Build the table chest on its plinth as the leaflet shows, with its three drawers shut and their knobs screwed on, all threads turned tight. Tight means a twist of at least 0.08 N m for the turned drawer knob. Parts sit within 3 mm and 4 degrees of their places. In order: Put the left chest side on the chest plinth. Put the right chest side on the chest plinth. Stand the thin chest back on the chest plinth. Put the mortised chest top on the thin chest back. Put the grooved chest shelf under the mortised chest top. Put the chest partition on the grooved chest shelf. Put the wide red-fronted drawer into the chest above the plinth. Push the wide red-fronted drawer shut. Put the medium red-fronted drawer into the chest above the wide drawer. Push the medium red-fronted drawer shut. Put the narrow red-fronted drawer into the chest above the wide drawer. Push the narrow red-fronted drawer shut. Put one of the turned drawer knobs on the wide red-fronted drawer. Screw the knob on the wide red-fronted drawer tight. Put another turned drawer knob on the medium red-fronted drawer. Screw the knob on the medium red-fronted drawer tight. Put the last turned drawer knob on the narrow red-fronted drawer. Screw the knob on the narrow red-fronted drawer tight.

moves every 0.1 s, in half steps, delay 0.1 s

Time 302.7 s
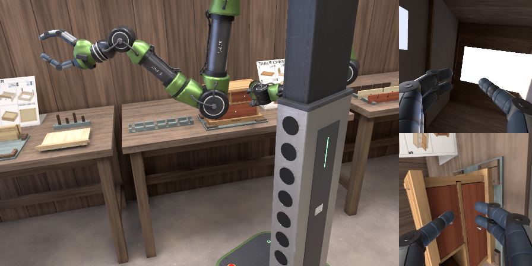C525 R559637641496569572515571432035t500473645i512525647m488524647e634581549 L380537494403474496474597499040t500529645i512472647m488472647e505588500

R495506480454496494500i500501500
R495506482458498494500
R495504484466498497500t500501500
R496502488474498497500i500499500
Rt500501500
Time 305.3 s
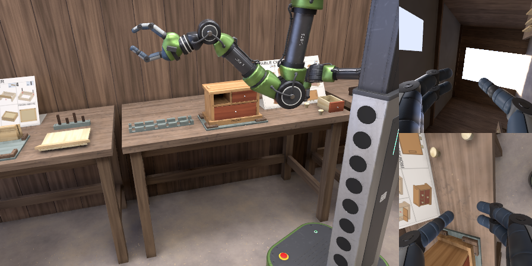C525 R632639653499587549518548414035t500473645i512526647m488525647e706581563 L453537511403475496475597499040t500529645i512472647m488472647e578588516

B469434500
B470436500
B471438500
B473442500
L500500498 B475446499
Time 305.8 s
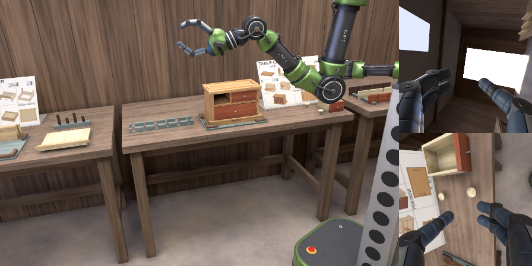C525 R668639661498587549518548414035t500473645i512526647m488525647e742581571 L489537519403474496474597499040t500529645i512472647m488472647e614588524

B477451499
B479457500
B482463500
B486469500
B489476500
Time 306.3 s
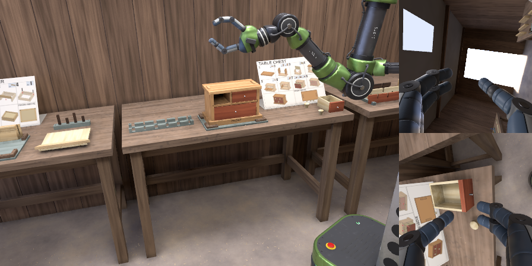C525 R692639666498587549518548414035t500473645i512526647m488525647e765581576 L513536524403474496474597499040t500529645i512472647m488472647e637588529

B492483500
B495490500
hold
hold
hold
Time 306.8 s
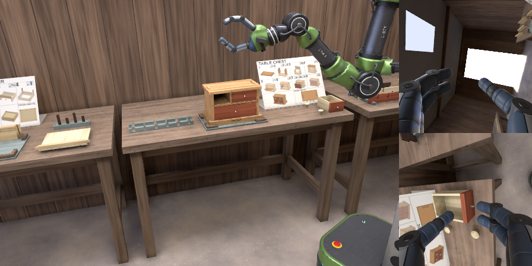C525 R697639668498587549518548414035t500473645i512526647m488525647e770581577 L518537525403474496474597499040t500529645i512472647m488472647e643588530

hold
hold
hold
R500504508492500500500
R493510516484500499500
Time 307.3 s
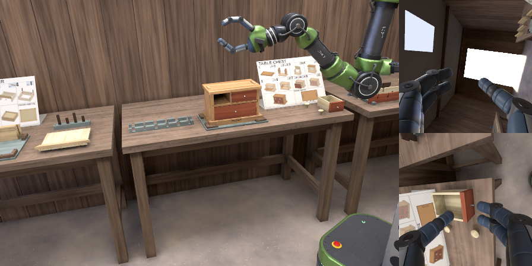C525 R697639668499588548518547414035t500473645i512526647m488525647e770581577 L517537525403474496474597499040t500529645i512472647m488472647e642588530

R485518527472498499500
R479524535462498499500
R476528543454496498500
R474530547452496498500
R474530547452496498500
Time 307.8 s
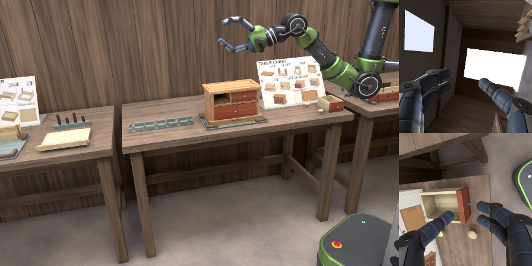C525 R693644674500597526520526405035t500473645i512526647m488525647e757586581 L517537525403475496475597499040t500529645i512472647m488472647e643588530

R474528545454496498500
R479522537462496499500
R485516527470496499500
R491510516
R496504508490498502500
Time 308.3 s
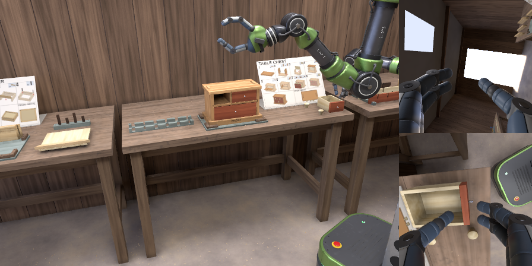C525 R689649680500600502522502402035t500473645i512526647m488525647e744588592 L517537525403475496475597499040t500529645i512472647m488472647e643588530

hold
hold
hold
hold
R502516500
R500532498t500503500i500496499m500496500
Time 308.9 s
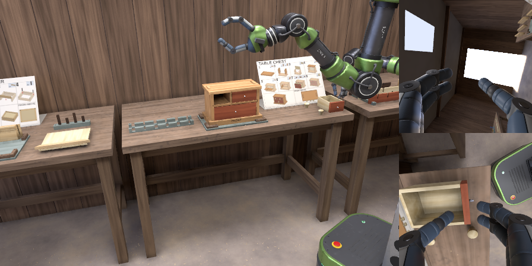C525 R688649680500600500522500403035t500473645i512526647m488525647e743589593 L517537525403475496475597499040t500529645i512472647m488472647e643588530

R500552498t500503499m500497499
R500564498t500513496i500488497m500489497
R502562498t500503500i500497500m500497500
R502554498t500510497i500492498m500491498
R502536498t500497502i500500501m500501501
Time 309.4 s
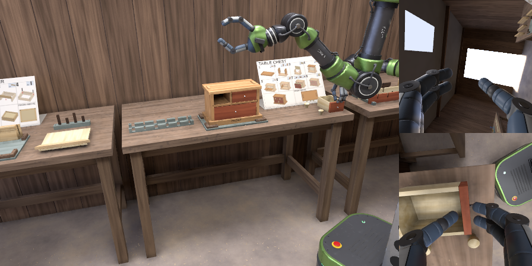C525 R688659680500600500522500403020t500481643i512518646m488518645e743589595 L517537525403475496475597499040t500529645i512472647m488472647e643588530

R502520500t500501502i500497501m500497501
R502508500500500500500
Rt500502501i500497501m500497501
Rt500504500i500495500m500496500
Rt500505500i500495500m500495500
